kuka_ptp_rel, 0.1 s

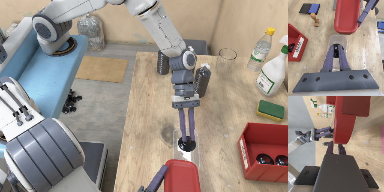R joints 41 60 104 72 79 -77, 700 -247 112, 43 86 -27, -7 -26 -96, 15. L joints -17 50 92 75 40 57, 777 -124 115, 15 -69 -71, -98 -21 0, 15. Torso joints 793. Camera 667 -532 767, -5 66 -75, 100 8 0

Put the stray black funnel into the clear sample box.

R: GRIP(0.0)
L: PTP_REL {A1 0.01, A2 0.52, A3 -0.21, A4 0.35, A5 -0.07, A6 -0.46}
L: GRIP(0.0)
